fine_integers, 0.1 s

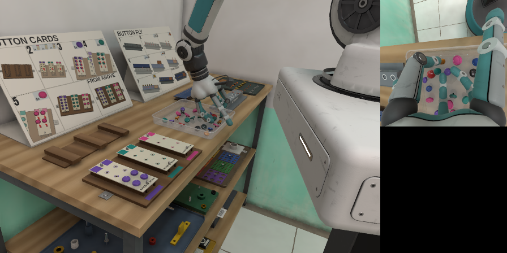R 269 -507 32, -43 -8 -90, 88 17 -44, 30, tips 0 -21 146, 105 -34 136, 14 18 146, -16 19 146, -107 -35 134. Base. Camera 264 410 393, 9 -91 -41, -99 -13 8
26878,-50682,3191,-17928,-21665,4982,3001,0,-2148,14564,10462,-3437,13638,1431,1812,14597,-1559,1882,14622,-10746,-3463,13422,0,0,0

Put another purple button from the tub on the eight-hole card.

26853,-50613,4547,-17929,-21656,4977,2743,0,-2124,14523,10705,-3484,13391,1222,1746,14538,-1340,1796,14516,-10745,-3492,13423,0,1,0
